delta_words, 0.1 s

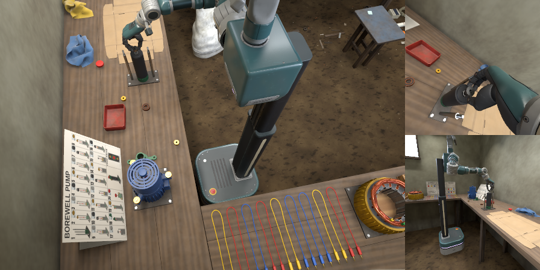R -290 999 929, 0 100 0, -99 0 -14, 16, tips 14 30 124, 25 62 125, 6 60 125, -10 43 56, -22 42 51. Base. Camera 2036, 2 90 43, 100 -3 0

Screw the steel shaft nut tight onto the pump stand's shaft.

R right 3 away 2 tipaway 0 close 15t504521493i497489496m500492497r500500500l501499501 B500500500
